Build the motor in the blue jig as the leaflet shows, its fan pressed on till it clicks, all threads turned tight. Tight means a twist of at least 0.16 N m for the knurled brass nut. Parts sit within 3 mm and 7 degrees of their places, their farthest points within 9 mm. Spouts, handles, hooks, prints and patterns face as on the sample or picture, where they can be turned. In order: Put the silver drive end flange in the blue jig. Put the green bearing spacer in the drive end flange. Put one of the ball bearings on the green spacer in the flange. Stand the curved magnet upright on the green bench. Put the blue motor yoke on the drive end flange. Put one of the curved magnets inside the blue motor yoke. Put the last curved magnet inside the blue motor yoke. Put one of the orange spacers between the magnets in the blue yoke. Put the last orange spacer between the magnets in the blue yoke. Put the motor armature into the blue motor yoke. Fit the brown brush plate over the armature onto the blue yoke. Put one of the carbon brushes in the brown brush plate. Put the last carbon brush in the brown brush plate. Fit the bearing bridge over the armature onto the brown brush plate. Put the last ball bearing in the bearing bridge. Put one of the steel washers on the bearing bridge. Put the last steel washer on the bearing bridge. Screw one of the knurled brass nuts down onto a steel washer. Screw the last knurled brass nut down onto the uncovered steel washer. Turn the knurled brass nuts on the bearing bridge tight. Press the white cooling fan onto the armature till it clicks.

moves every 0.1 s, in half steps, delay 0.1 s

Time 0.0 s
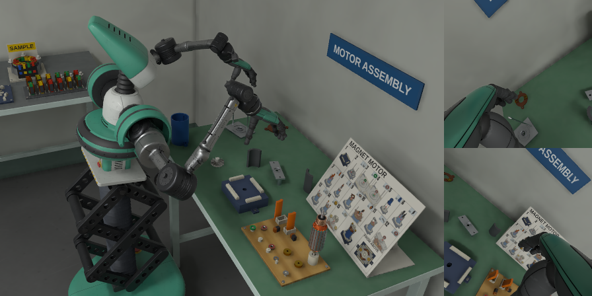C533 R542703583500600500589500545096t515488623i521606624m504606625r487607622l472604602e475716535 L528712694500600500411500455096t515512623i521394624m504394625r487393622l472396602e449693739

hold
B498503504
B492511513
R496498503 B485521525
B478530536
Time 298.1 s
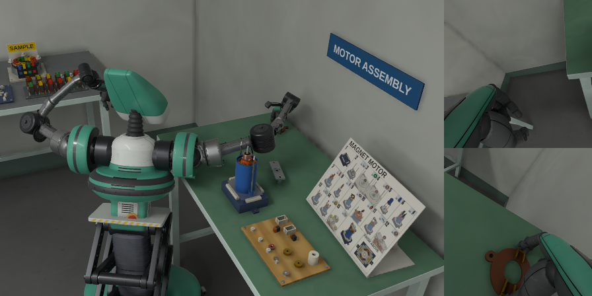C533 R577787748501600500479500598083t515498625i523597627m506596625r491540559l479541553e550745649 L385752717500600499451499413008t515469624i515437626m507456574r490460566l478461559e310760687

R500490500t499514501r499501499l500501498
R500486500
R500486500
R500486500r500501499
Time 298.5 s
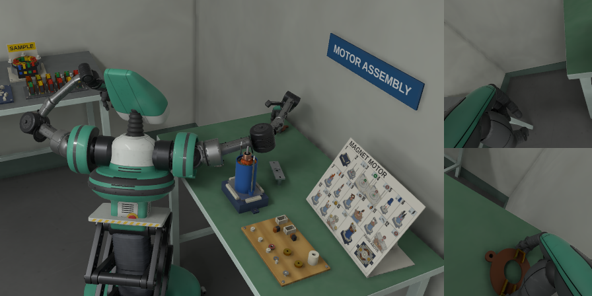C533 R577785748501600500478500598083t515498625i523597627m506596625r490542557l478542551e549745649 L385752717500600499451499413008t515469624i515437626m507456574r490460566l478461559e310760687

R500488500
R500492498
R500496498
hold
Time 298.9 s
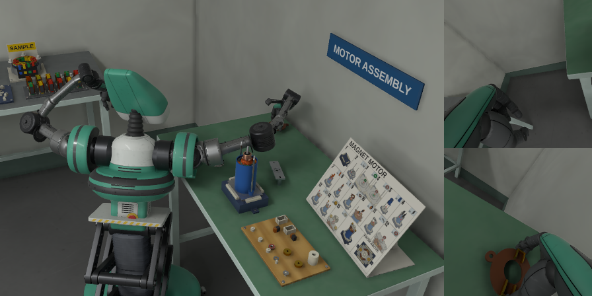C533 R577783748501600500479500598083t515498625i523597627m506596625r490542556l478542551e549744650 L385752717500600499451499413008t515469624i515437626m507456574r490460566l478461559e310760687

hold
R492490502500502500500
R482476503500508500500
R467456507500516500500
R453438509500522500500
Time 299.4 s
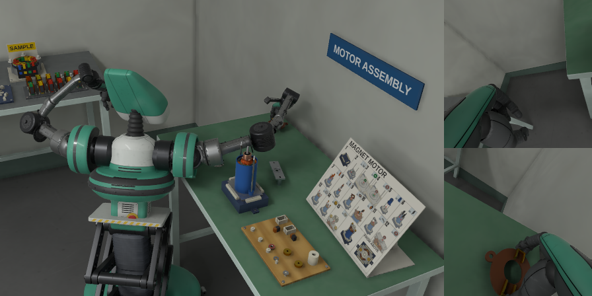C533 R576781748501600500481500598083t515498625i523597627m506596625r490542556l478542551e549744649 L385752717500600499451499413008t515469624i515437626m507456574r490460566l478461559e310760687

R441422511500526500500
R435416513500530500500
R433414513500532500500
R435414513498532500500
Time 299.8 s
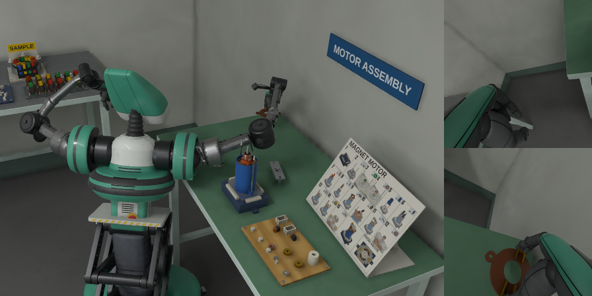C533 R564766751501600500500500600083t515498625i524597627m506596625r490542556l478542551e548738647 L385752717500600499451499413008t515469624i515437626m507456574r490460566l478461559e310760687

R437414512498532500500
R438414514500532500500
R436414515500532502500
R437416512500530502500
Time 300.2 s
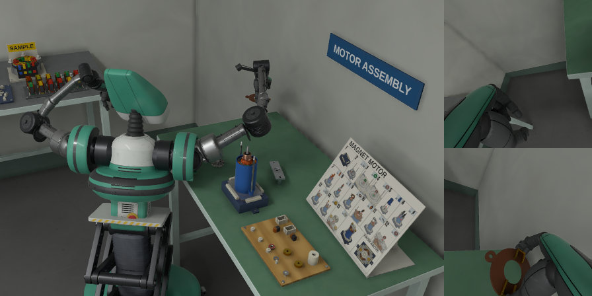C533 R550747754502600500524500597083t515498625i524597627m506596625r490542556l478542551e541725649 L385752717500600499451499413008t515469624i515437626m507456574r490460566l478461559e310760687

R441422511500528500500
R449430510500526500500
R463450507500518500500
R478470504500512500500
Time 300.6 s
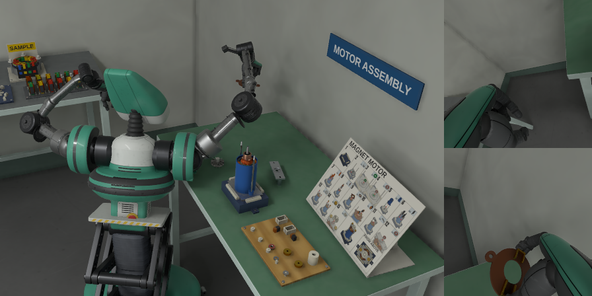C533 R537731757501600500544500590083t515498625i524597627m506596625r490542556l478542551e531713655 L385752717500600499451499413008t515469624i515437626m507456574r490460566l478461559e310760687

R490486502
R498494500
hold
hold
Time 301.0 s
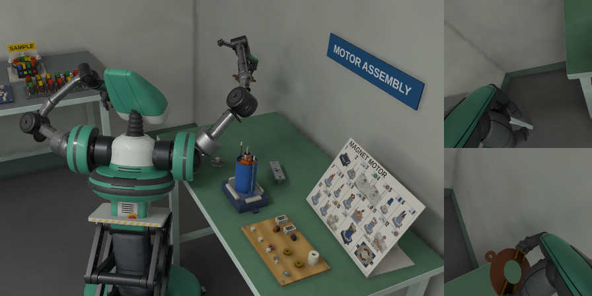C533 R534727758501600500549500587083t515498625i524597627m506596625r490542556l478542551e527710657 L385752717500600499451499413008t515469624i515437626m507456574r490460566l478461559e310760687

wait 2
B500501498
B500503492
B500506482
B501510472
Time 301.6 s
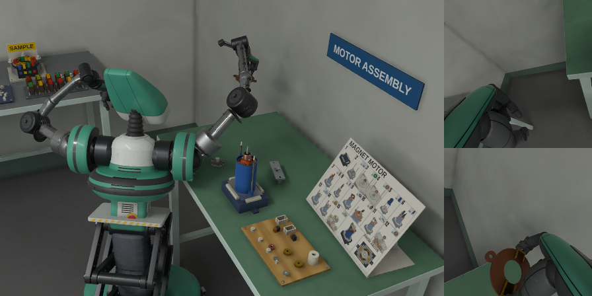C533 R535727757501600500550500587083t515498625i524597627m506596625r490542556l478542551e527710656 L386752717500600499450499413008t515469624i515437626m507456574r490460566l478461559e311760688

Rt501514502i500495501 B501513463
B502516455
B502519447
B502521440
